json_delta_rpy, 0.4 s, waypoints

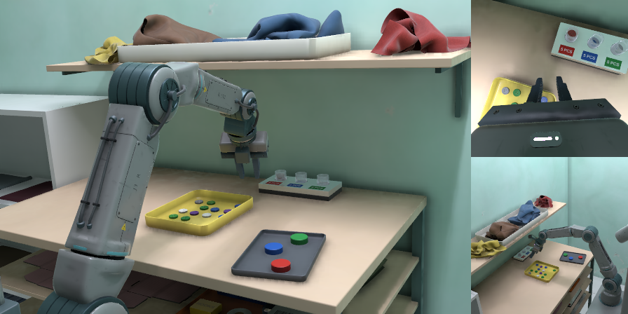R 696 60 80, 47 18 -87, 35 -94 0, 28. Base. Camera -459 -610 451, 83 51 -24, 51 -86 -6

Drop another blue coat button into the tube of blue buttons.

{"arm": {"position": {"x": -90.5, "y": 50.4, "z": -31.2}, "rotation": {"roll": -0.2, "pitch": 0.5, "yaw": 13.8}}, "base": {"forward": -0.2, "left": 0.0, "turn_left": 0.0}}
